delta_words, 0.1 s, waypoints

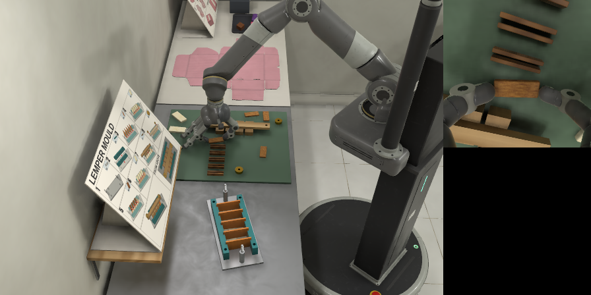R -46 1247 1404, -2 100 0, -98 -2 -18, 54, tips 0 -40 163, 30 123 159, 0 38 165, -30 123 159. Base. Camera 1269, -1 68 74, 100 2 0

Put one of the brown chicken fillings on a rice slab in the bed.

R down 1 tipleft 1 close 5t500500500i500502498m500495495r500502498 B500500500
